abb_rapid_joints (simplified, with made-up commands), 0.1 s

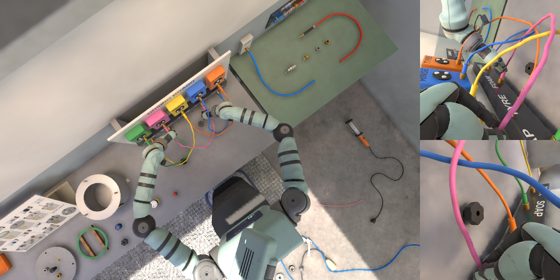R joints 68 48 -67 71 100 -45 -54, 642 -186 60, 49 -17 -85, 12 98 -13, 0, tips 14 34 106, 14 43 105, 6 38 53. L joints 96 42 -87 69 126 -42 -50, 640 39 193, 46 0 -89, -1 100 0, 0, tips 14 -31 105, 15 -44 106, 6 -38 53. Torso joints 244. Base. Camera 423 -76 1323, 6 -2 -100, -59 -81 -1
T_ROB_R: MoveAbsJ [68.4,48.4,-66.8,70.6,100.3,-45.2,-53.7], v10, fine, tool0;
T_ROB_R: g_MoveTo 0.0;
T_ROB_R: Set_thumb [14.0,34.2,106.0];
T_ROB_R: Set_index [14.1,42.6,105.3];
T_ROB_R: Set_middle [5.6,37.8,52.9];
T_ROB_L: MoveAbsJ [96.2,41.8,-87.4,69.3,126.0,-42.2,-50.0], v10, fine, tool0;
T_ROB_L: g_MoveTo 0.0;
T_ROB_L: Set_thumb [13.6,-31.2,105.3];
T_ROB_L: Set_index [15.4,-43.7,105.8];
T_ROB_L: Set_middle [5.5,-37.8,52.7];
Set_torso [243.8];
Set_base [0.0,0.0,0.0];

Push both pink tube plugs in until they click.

T_ROB_R: MoveAbsJ [68.8,45.9,-65.9,65.7,102.2,-45.7,-57.4], v200, fine, tool0;
T_ROB_R: Set_thumb [14.6,54.0,99.0];
T_ROB_R: Set_index [17.3,26.3,98.5];
T_ROB_R: Set_middle [5.6,37.4,53.2];
T_ROB_L: MoveAbsJ [95.0,39.7,-85.7,64.4,127.7,-44.0,-53.2], v200, fine, tool0;
T_ROB_L: g_MoveTo 0.3;
T_ROB_L: Set_thumb [14.5,-49.0,98.7];
T_ROB_L: Set_index [17.4,-26.2,98.2];
T_ROB_L: Set_middle [5.5,-37.3,53.0];
Set_base [-0.1,0.0,0.0];
